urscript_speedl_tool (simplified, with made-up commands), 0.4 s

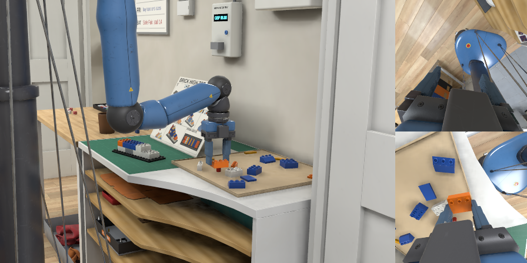R 66 381 1480, 0 100 0, -94 0 -35, 46. L -573 352 1534, -2 100 -8, 90 -1 -43, 94. Base. Camera 451, 0 19 98, 100 -1 0

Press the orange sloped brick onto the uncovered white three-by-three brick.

right: speedl(in_tool([-0.080, 0.027, -0.002, 0.00, 0.01, -0.87]), a=5)
right: rq_move(156)
left: speedl(in_tool([0.000, 0.000, 0.000, 0.00, 0.00, 0.00]), a=5)
left: rq_move(0)
set_base([0.000, 0.000, 0.000])
